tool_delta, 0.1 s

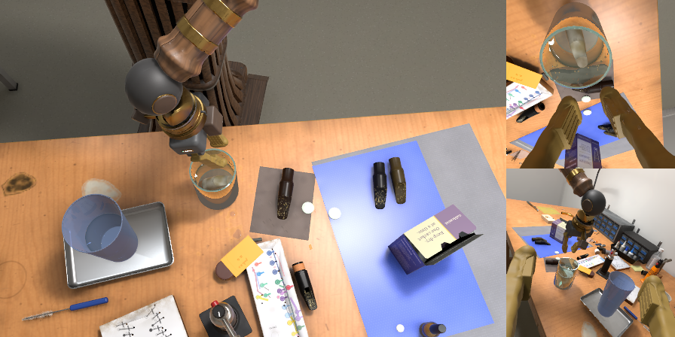R -412 517 489, 83 11 -54, -54 -5 -84, 100. L -69 713 311, 30 95 -1, 3 0 100, 21. Camera 1774, -1 93 36, 100 1 0

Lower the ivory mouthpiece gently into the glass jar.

R500500500500500500500 L484534459499500500500
